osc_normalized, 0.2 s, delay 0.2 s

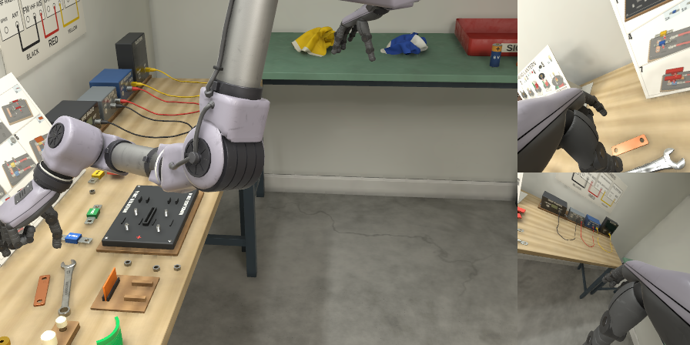R 408 -474 241, 0 0 -100, 100 0 0, 96, tips 15 -12 123, 26 105 124, 5 106 125, -16 106 122, -40 102 103. L 396 485 100, 0 0 -100, -41 -91 0, 48, tips 15 -3 124, 24 -89 125, 5 -43 75, -11 -40 66, -27 -37 59. Base. Camera -541 826 704, 64 -62 -46, -71 -70 -3

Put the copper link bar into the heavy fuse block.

[0.000, 0.000, -0.044, 0.000, 0.000, 0.000, -1.00, 0.000, 0.000, 0.000, 0.000, 0.000, 0.000, 0.000, 0.000, 0.000, 0.000, 0.000, 0.000, 0.000, 0.000, 0.000, 0.000, 0.000, -0.041, 0.000, 0.000, 0.000, 0.48, 0.001, -0.044, -0.012, -0.003, 0.043, -0.013, 0.000, 0.000, 0.000, 0.000, 0.000, 0.000, 0.000, 0.000, 0.000, 0.000, 0.000, 0.000]
